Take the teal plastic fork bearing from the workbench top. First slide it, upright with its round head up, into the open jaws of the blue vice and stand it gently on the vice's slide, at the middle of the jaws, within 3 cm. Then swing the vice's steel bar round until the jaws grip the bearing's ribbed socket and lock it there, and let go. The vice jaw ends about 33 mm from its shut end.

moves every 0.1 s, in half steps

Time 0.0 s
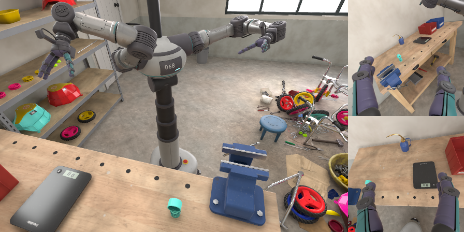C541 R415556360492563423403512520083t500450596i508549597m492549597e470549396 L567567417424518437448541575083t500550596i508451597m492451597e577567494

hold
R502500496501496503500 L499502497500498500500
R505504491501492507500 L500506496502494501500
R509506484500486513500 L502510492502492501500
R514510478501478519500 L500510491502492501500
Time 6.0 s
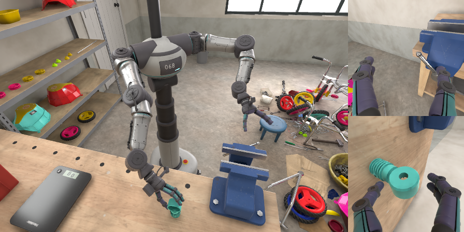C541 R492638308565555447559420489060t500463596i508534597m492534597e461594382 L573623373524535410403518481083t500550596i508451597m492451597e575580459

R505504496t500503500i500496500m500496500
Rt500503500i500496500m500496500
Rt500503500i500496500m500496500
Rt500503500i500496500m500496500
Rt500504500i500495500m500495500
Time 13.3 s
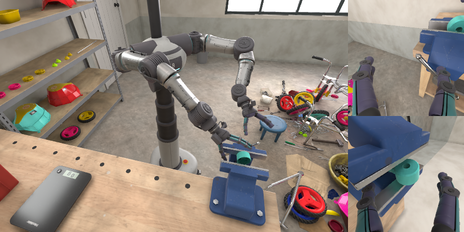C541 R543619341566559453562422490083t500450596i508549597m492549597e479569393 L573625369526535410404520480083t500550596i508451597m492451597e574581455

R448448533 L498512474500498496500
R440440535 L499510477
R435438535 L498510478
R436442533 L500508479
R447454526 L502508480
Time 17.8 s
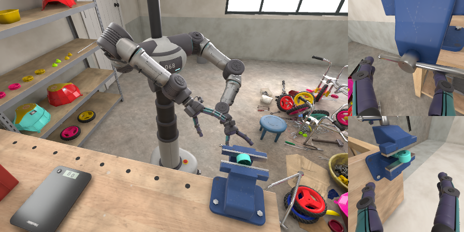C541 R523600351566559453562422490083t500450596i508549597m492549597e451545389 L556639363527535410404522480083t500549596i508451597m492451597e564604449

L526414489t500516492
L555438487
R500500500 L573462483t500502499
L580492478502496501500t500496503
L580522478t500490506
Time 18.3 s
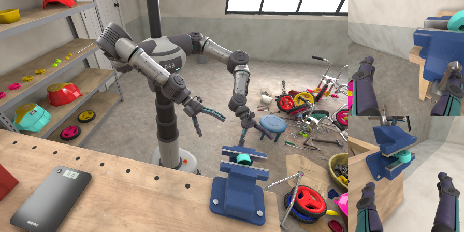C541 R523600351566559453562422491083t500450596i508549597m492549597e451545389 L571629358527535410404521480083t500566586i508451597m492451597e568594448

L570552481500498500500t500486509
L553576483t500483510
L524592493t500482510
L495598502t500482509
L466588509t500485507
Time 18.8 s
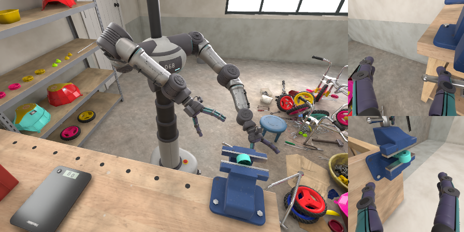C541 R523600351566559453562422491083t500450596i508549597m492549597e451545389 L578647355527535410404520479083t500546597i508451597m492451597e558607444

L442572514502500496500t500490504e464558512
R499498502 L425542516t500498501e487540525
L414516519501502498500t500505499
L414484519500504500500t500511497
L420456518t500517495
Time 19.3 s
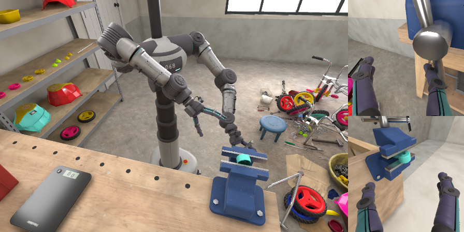C541 R524600351566559453562422491083t500450596i508549597m492549597e451545389 L561652360527535410404521480071t500532602i508451597m492451597e556615449

R497498501 L439430512t500520493
L460412506t500522491
L492408498t500521491
L523414492499500502500t500517491
L553436486t500509495
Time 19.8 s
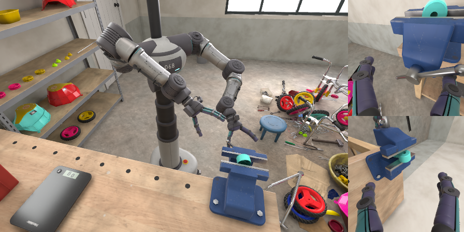C541 R523600351566559453562422490083t500450596i508549597m492549597e451545389 L559631360526535410404522481083t500559591i508451597m492451597e565605450

R500500500 L572460480e512470495
L580490480502496501500t500497502e500486491
L580518480t500492506
L570544481500496500500t500487509
L554560484t500483511
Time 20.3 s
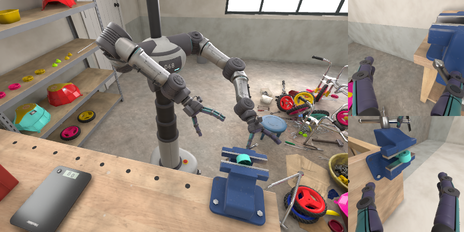C541 R523600351566559453562422491083t500450596i508549597m492549597e451545389 L577632355527534410404520479083t500563588i508451597m492451597e564601447

L534566491t500481511
L516562495t500482509
R502500501 L503552499t500484507
L495542504
L494532503
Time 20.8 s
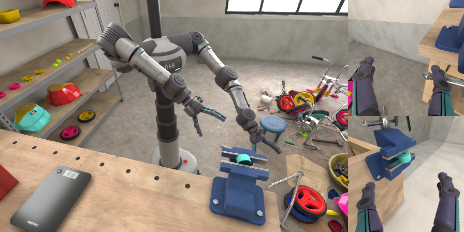C541 R523600351566559453562422491083t500450596i508549597m492549597e451545389 L580644354528534410405520478080t500542599i508451597m492451597e556609442

L492528502t500499500
L492524502t500503499
L492524502t500506498
L494522503t500510497
Lt500513496
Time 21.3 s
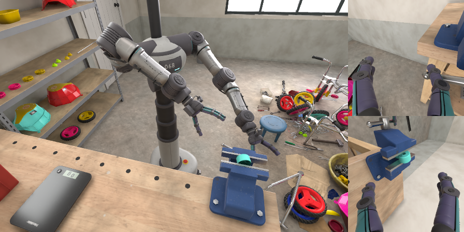C541 R523600351566559453562422491083t500450596i508549597m492549597e451545389 L579646354527534410404518478076t500537600i508451597m492451597e553611442

Lt500515495
Lt500517493
L495516502t500518492
L496500503t500520491
L501482507t500521490
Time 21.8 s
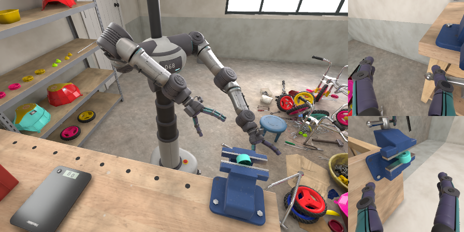C541 R523600351566559453562422491083t500450596i508549597m492549597e451545389 L580646354528535410404519478082t500544598i508451597m492451597e554610442

L500468525t500519490
L500460546t500507496
L499458561t500494503
R500500500 L498454567t500490506
L495460554
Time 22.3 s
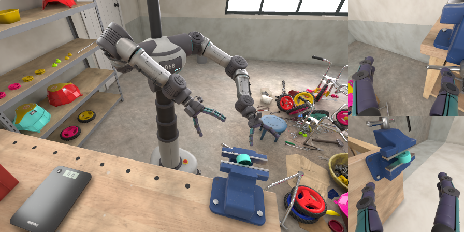C541 R523600351566559453562422491083t500450596i508549597m492549597e451545389 L580634368528535411405521478083t500553594i508451597m492451597e570604457

L495470538t500495503
L497484519
hold
L500500500
hold
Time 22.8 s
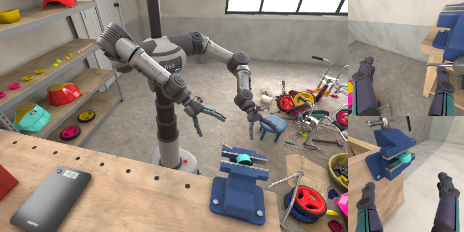C541 R523600351566559453562422491083t500450596i508549597m492549597e451545389 L580631371528535411405521478083t500550596i508451597m492451597e573601463

hold
hold
hold
hold
hold
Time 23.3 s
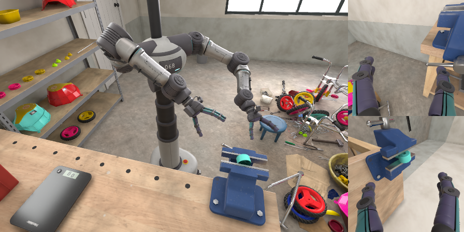C541 R523600351566559453562422491083t500450596i508549597m492549597e451545389 L580631371528535411405521478083t500550596i508451597m492451597e573601463

done
